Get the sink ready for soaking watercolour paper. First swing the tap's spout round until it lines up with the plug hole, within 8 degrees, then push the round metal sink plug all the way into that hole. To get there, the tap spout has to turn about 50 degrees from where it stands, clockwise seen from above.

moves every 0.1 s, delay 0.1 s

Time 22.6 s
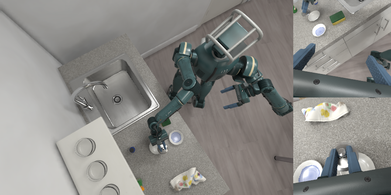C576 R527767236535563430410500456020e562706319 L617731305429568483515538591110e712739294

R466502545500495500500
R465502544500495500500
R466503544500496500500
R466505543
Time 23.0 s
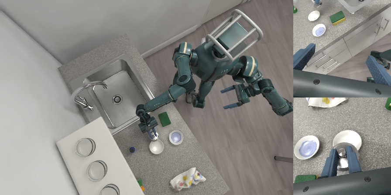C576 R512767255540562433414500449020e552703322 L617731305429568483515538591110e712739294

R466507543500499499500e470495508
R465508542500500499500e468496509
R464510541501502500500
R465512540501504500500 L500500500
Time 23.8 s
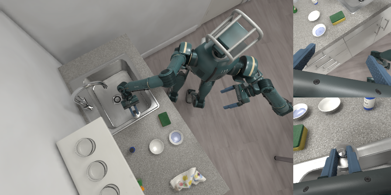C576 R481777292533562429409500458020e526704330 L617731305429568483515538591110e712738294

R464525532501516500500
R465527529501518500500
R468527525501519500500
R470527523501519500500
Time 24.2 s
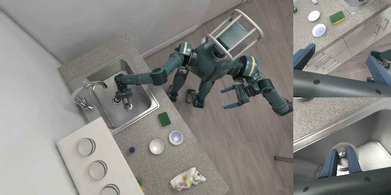C576 R466788306515563423402501482020e516709333 L617731305429568483515538591110e712738294

R470527522501519500500
R470529523501519500500
R471533524501518501500
R471535523501517501500e479519511
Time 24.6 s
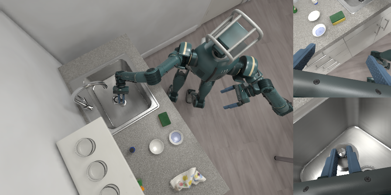C576 R453800316492564423401501511020e508717336 L617731305429568483515538591110e712738294

R475536520501514500500
R481534517500510500500
R487531512500506500500
R491527509500503500500
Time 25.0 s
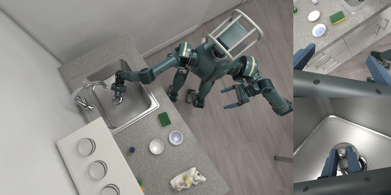C576 R443816325478564426404500529020e500727341 L617731305429568483515538591110e712738294

R494523506
R496517504
R498509502
hold
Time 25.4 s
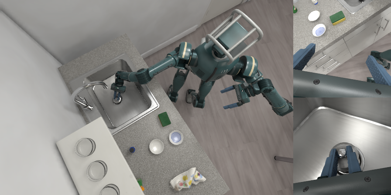C576 R440825328477564427405500531020e497733343 L617731305429568483515538591110e712738294

hold
R500504502
R500509503
R500510502
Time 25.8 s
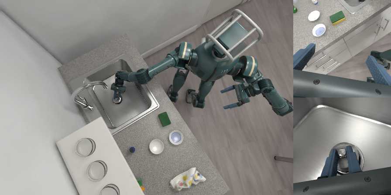C576 R440826328477564427405500531020e496735343 L617731305429568483515538591110e712738294

R501509500
R500508500
R500507500
R500507500
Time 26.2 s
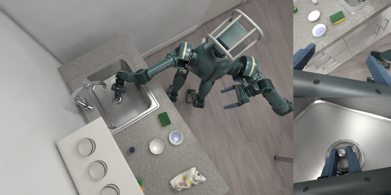C576 R440830328477564427405500531020e495738344 L617731305429568483515538591110e712738294

R500508501e501507498
R500511501e503510495
R500513501e504514493
R500512501e505511493
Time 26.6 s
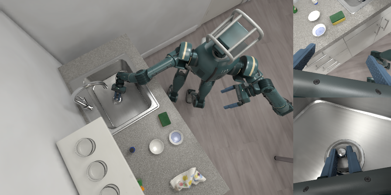C576 R440831328476562426405500531020e496741343 L617731306429568483515539591110e712738294

R500513501503501499500e505509493
Re503509495
hold
hold
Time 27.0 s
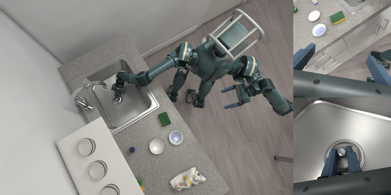C576 R440831328476562425405500531020e497742341 L618731306429568483515539591110e712738294

hold
R500508501502500499500
R500503500501500500500
R500501500
R500499500500500500500
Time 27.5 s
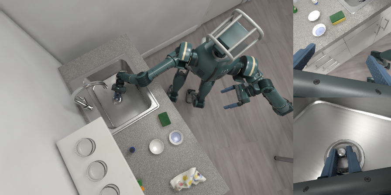C576 R440831328476562425405500531020e497742341 L617731305429568483515538591110e712738294

hold
hold
R500499500500500500524
hold
hold
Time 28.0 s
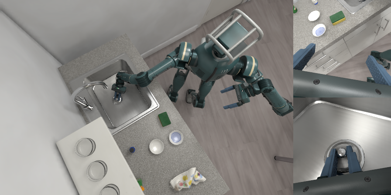C576 R440831328476562425405500531029e497742341 L617731305429568483515538591110e712738294

hold
hold
hold
R500498500
R501490502
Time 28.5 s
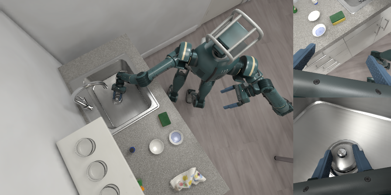C576 R440831328476562425405500531044e497741341 L617731305429568483515538591110e712738294

R502480504
R504470506
R506462509
R510458513
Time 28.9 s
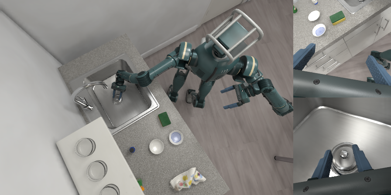C576 R441820330476562425405500531044e500732339 L617731305429568483515538591110e712738294

R512457515
R514458517e512469499
R516459518
R517462518
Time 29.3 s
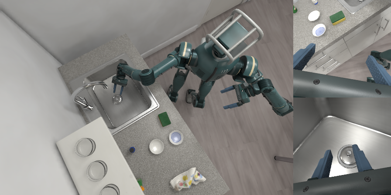C576 R447801337475562425405500531044e505719338 L617731305429568483515538591110e712738294

R516465516
R514470514
R511476512
R506487507
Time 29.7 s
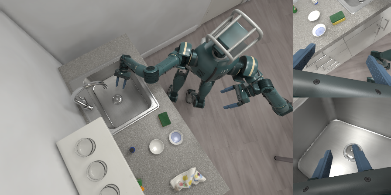C576 R454786344475562425405500531044e510711337 L617731305429568483515538591110e712738294

R502496502
hold
hold
hold
hold
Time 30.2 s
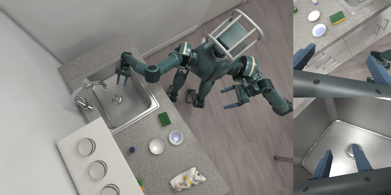C576 R455784345476562425405500531044e510711337 L617731305429568483515538591110e712738294

R500501500
R500502500
hold
hold
hold
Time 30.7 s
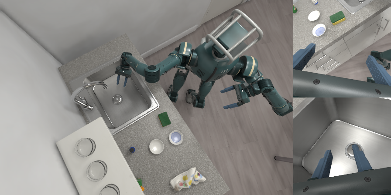C576 R455784345476562425405500531044e510711337 L617731305429568483515538591110e712738294

hold
hold
hold
hold
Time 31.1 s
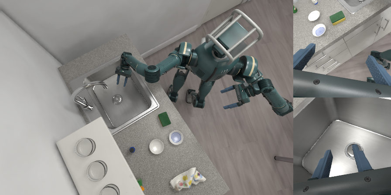C576 R455784345476562425405500531044e510711337 L617731305429568483515538591110e712738294

hold
hold
hold
hold
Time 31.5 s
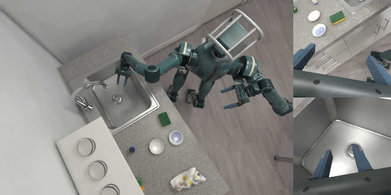C576 R455784345476562425405500531044e510711337 L617731305429568483515538591110e712738294

done
